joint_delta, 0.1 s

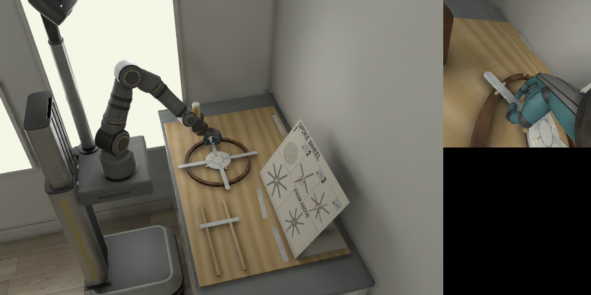R joints -43 22 -31 129 -2 -4 21, 466 86 22, 0 0 -100, 100 -2 0, 6, tips 15 25 91, 15 49 92, 6 38 53. Torso joints 521. Base. Camera 199 -1287 1330, 16 71 -69, 97 -23 -2

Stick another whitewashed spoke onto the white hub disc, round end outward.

R498501499500501500500494t500507497i501494497m500500500 B500500500
